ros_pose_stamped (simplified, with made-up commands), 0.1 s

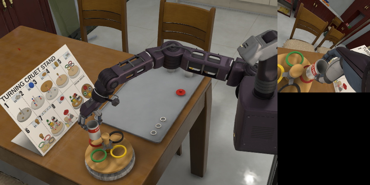R 645 40 965, 0 0 -100, 83 56 0, 39, tips 13 13 105, 20 65 105, 5 64 105, -8 36 47, -18 35 43. Base. Camera 196 894 1901, 22 -73 -65, -97 -21 -9
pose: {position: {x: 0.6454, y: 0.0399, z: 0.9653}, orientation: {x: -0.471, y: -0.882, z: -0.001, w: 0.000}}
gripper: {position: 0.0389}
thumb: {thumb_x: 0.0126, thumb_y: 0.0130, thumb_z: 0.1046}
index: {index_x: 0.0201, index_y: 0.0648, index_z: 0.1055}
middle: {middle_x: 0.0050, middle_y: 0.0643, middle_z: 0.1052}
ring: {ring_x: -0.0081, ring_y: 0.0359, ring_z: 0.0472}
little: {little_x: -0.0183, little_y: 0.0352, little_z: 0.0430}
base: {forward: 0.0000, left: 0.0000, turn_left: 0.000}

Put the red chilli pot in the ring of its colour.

pose: {position: {x: 0.6446, y: 0.0403, z: 0.9587}, orientation: {x: -0.471, y: -0.882, z: -0.001, w: 0.000}}
gripper: {position: 0.0245}
thumb: {thumb_x: 0.0137, thumb_y: 0.0283, thumb_z: 0.1023}
index: {index_x: 0.0191, index_y: 0.0565, index_z: 0.1043}
middle: {middle_x: 0.0050, middle_y: 0.0576, middle_z: 0.1041}
ring: {ring_x: -0.0082, ring_y: 0.0360, ring_z: 0.0469}
little: {little_x: -0.0179, little_y: 0.0349, little_z: 0.0430}
base: {forward: 0.0000, left: 0.0001, turn_left: 0.000}
